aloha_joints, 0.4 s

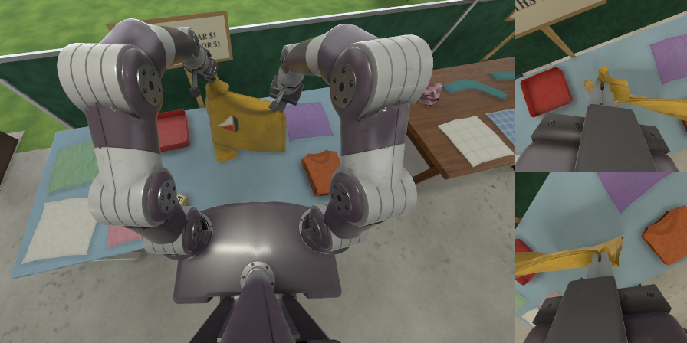R joints -12 10 24 91 -2 41 33, 498 -105 341, 26 3 -97, -34 -93 -12, 4. L joints -3 12 25 81 3 28 -20, 599 151 395, 57 -6 -82, -31 -94 -15, 4. Torso joints 747. Base. Camera 2 -2 841, 42 -1 -91, -3 -100 0
[-0.060, 0.209, 0.431, 1.408, 0.050, 0.487, -0.342, 0.04, -0.201, 0.172, 0.411, 1.584, -0.036, 0.713, 0.584, 0.04, 0.747, 0.000, 0.000, 0.000]

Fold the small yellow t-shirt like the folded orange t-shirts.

[-0.040, 0.196, 0.401, 1.376, 0.010, 0.478, -0.174, 0.06, -0.184, 0.261, 0.348, 1.431, -0.029, 0.723, 0.406, 0.00, 0.747, 0.000, 0.000, 0.000]
